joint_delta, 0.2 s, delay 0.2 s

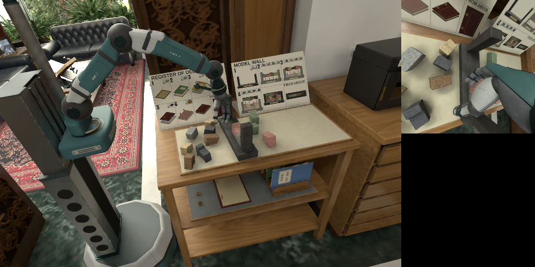R joints 5 41 82 46 -52, 634 -72 142, -26 -45 -85, 66 57 -50, 66, tips 15 6 125, 24 87 126, 6 87 126. Torso joints 650. Base. Camera 411 -934 733, 12 80 -59, 97 -22 -11

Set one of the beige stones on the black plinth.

R490543461730158501t500500500i500501500m500501500
